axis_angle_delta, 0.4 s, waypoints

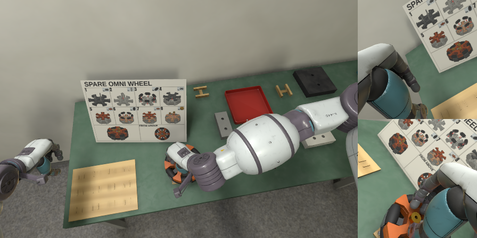R 660 75 885, 5 2 -100, 98 19 5, 27, tips 20 33 153, 34 81 154, 9 81 155. L 781 469 990, 0 0 -100, -97 24 0, 14, tips 21 -34 153, 23 -82 155, 8 -54 93. Base. Camera 396 148 1687, 48 -16 -86, -36 -93 -3

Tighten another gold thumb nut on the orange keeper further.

right position: -0.1 -0.5 1.8; rotation: -0.01 0.02 1.00 12.7; gripper: 2.5; thumb: 0.1 0.2 0.0; index: 0.0 -0.1 0.0; middle: 0.0 0.0 0.0
left position: 0.0 0.0 0.0; gripper: 1.4; thumb: 0.0 0.0 0.0; index: 0.0 0.0 0.0; middle: 0.0 0.0 0.0
base: 0.0 0.0 0.0
